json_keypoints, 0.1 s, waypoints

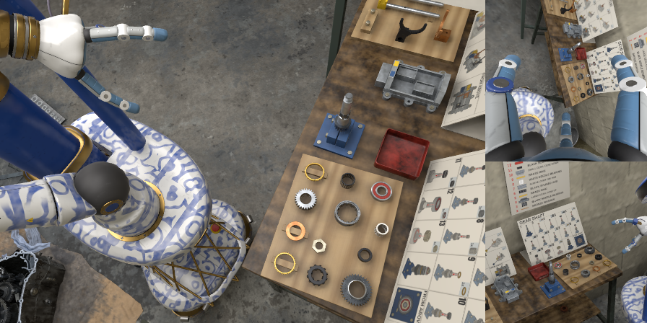R 106 205 461, 45 59 -67, 86 -49 15, 142, tips 0 -82 147, 71 41 147, -71 41 147. Base. Camera 524 5 919, -32 27 -91, 83 55 -13
{"arm": {"points": [51.6, 134.2, 541.5, 36.2, 244.1, 448.4, 175.5, 165.1, 473.3], "thumb": [0.0, -81.8, 146.7], "index": [70.7, 40.8, 146.7], "middle": [-70.7, 40.8, 146.7]}, "base": [0.0, 0.0, 0.000]}

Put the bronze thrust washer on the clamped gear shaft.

{"arm": {"points": [51.4, 134.7, 541.5, 36.0, 244.5, 448.3, 175.4, 165.5, 473.2]}, "base": [12.2, 17.0, 0.000]}
